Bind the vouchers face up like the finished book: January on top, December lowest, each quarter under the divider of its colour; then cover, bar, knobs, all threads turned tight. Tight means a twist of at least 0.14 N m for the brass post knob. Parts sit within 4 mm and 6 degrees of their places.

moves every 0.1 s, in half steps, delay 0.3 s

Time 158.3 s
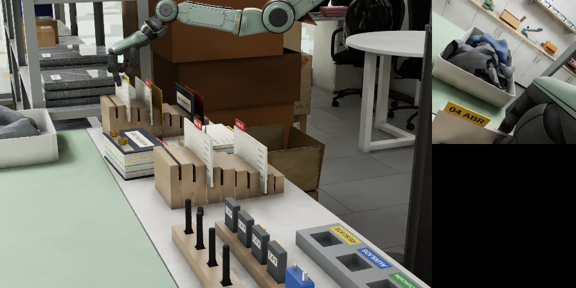C518 R426605724488599497401488489000t520547648i522564650m508552587r487549578e548556729

R500460500m500500496r500500497
R500462500t506536482m500500496r500501497
R500474500
Rm500500496r500501497
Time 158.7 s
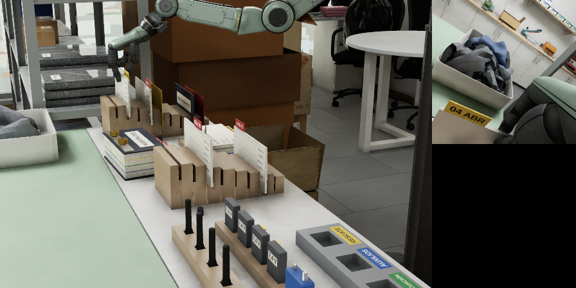C518 R426600724488599497401488489000t519547648i522564650m508552582r487549574e548555729

hold
Rm500501497r500501497
R500498500
R500478498
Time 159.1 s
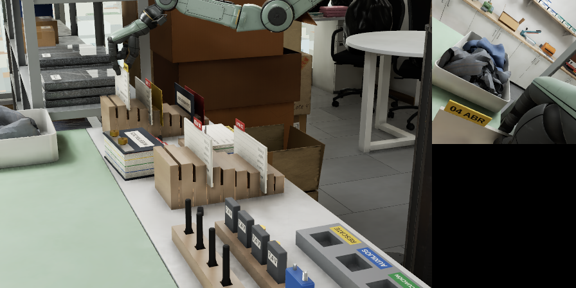C518 R426596724488599497401488489000t519547648i522564650m508552578r487550570e547555729

R503454494
R511438473
R519436446
R528440428500498502500
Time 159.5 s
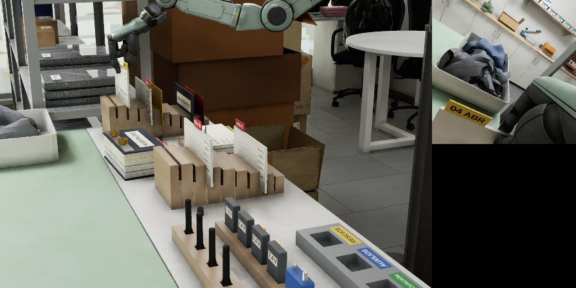C518 R426593724488599497401488489000t519547648i522564650m508553576r487551568e547554729

R533446423499498508500
R538464429497498518500
R542486442493498527500
R544506455490498533500
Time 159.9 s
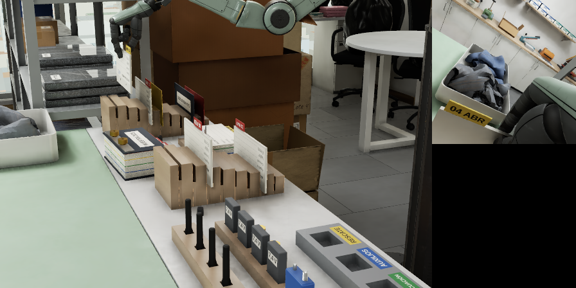C518 R431579712486599496402485488000t519547648i522564650m508553576r487551568e548556724

R545514463492498535500
R546518465492496535500
R546522467490496535500
R547526472490498535500
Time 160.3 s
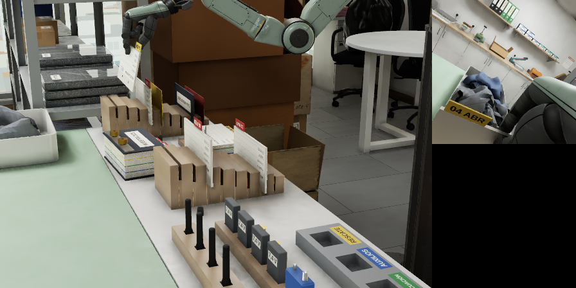C518 R439576700465593491407464489000t519547648i522564650m508553576r487551568e561570719

R551528474490500535500
R553530475488500536500
R555534473488498536500
R561538474488498534500
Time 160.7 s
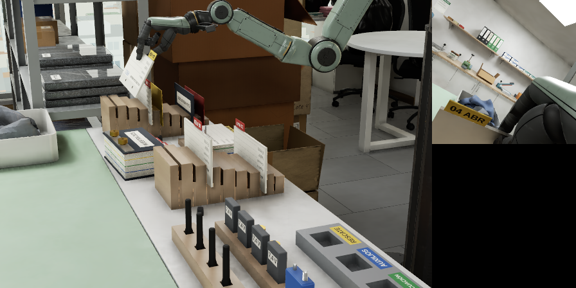C518 R449580693442580485420441490000t519547648i522564650m508553576r487551568e582584718

R565540477488500534500
R568542479488500534500
R572544480488498533500
R578548483487498530500
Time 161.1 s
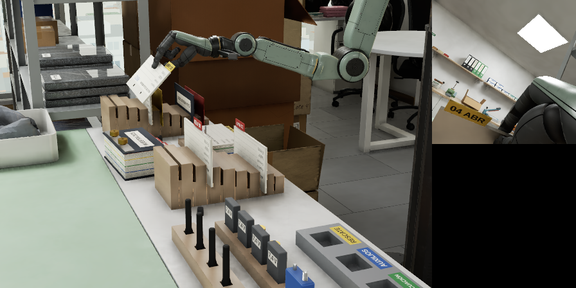C518 R461587687424561478439421496000t519547648i522564650m508553576r487551568e603592719

R584552484485498528500
R588554486485498526500
R588554493486498524500
R586554496486498520500
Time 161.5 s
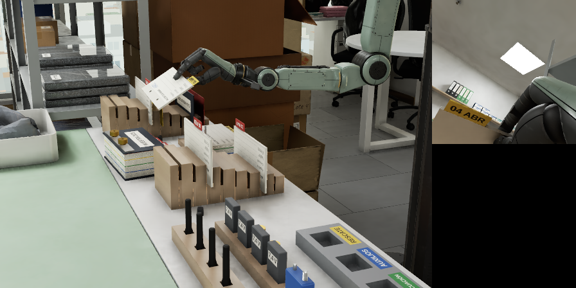C518 R477595683412538473459409504000t519547648i522564650m508553576r487551568e620595721

R577548499489498516500
R567542499492498513500t507536482i507465481m500501500r500501499
R557536500492498511500
R547530500494498509500
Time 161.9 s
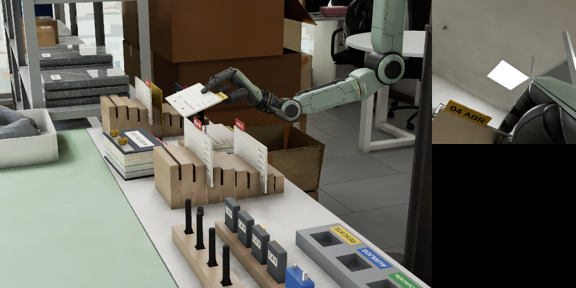C518 R498607682407518468476404515000t519547648i522564650m508553576r487551568e633595725

R536524502495498505500
R522516502
R508506499500500502500
hold
